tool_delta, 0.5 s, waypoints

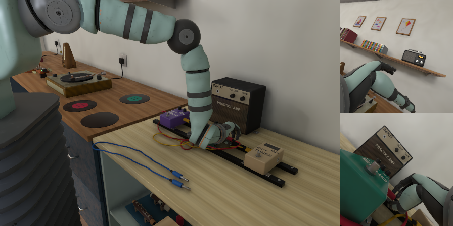R 225 435 792, 43 82 38, 61 -58 54, 18, tips 10 22 104, 17 53 105, 0 52 105. L -578 57 1099, 98 14 14, 7 41 -91, 81, tips 13 10 103, 18 -89 104, 3 -89 105. Camera 1234, 0 39 92, 100 0 0

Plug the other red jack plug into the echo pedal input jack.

R500500500500500500502t502501500i500503500m504503500 L500500500500500500500
